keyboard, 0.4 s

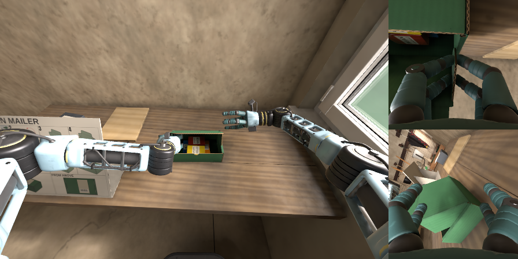R 146 437 486, -96 23 15, 28 81 52, 93, tips 19 -55 131, 19 54 131, -19 55 131, -19 -54 131. L -92 458 396, -1 58 82, -100 3 -3, 0, tips 19 9 128, 19 -4 126, -19 -7 128, -19 6 127. Base. Head 0 45. Camera 562, 0 71 70, 100 0 0

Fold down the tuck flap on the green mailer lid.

R> a36 f17 s7 i2 q2 l1 x18 thumb 0 11 2 index 0 -17 2 middle 0 -17 2 ring 0 17 2 L> i1 thumb 0 5 3 index 0 -6 4 middle 0 -6 5 ring 0 7 5
